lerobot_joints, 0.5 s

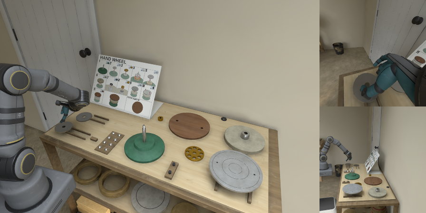R joints -11 17 -18 119 69 59 -76, 423 125 88, -34 46 -82, 81 59 0, 43, tips 13 2 100, 13 77 100, 5 37 62. Torso joints 451. Base. Camera -245 -555 701, 81 21 -55, 26 -97 2
{"j1.pos": -10.8, "j2.pos": 17.1, "j3.pos": -17.6, "j4.pos": 119.2, "j5.pos": 68.8, "j6.pos": 58.8, "j7.pos": -75.7, "grip.pos": 53, "thumb_x.pos": 13.0, "thumb_y.pos": 1.6, "thumb_z.pos": 99.7, "index_x.pos": 12.6, "index_y.pos": 77.0, "index_z.pos": 99.9, "middle_x.pos": 5.1, "middle_y.pos": 36.6, "middle_z.pos": 62.3, "t1.pos": 450.5, "forward.pos": 0.0, "left.pos": 0.0, "turn_left.pos": 0.0}

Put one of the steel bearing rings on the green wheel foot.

{"j1.pos": -9.0, "j2.pos": 23.7, "j3.pos": -15.9, "j4.pos": 120.3, "j5.pos": 74.5, "j6.pos": 57.1, "j7.pos": -84.3, "grip.pos": 62, "thumb_x.pos": 13.7, "thumb_y.pos": -3.0, "thumb_z.pos": 104.1, "index_x.pos": 12.6, "index_y.pos": 82.2, "index_z.pos": 105.5, "middle_x.pos": 5.1, "middle_y.pos": 36.6, "middle_z.pos": 62.1, "t1.pos": 450.5, "forward.pos": 0.0, "left.pos": 0.0, "turn_left.pos": 0.0}
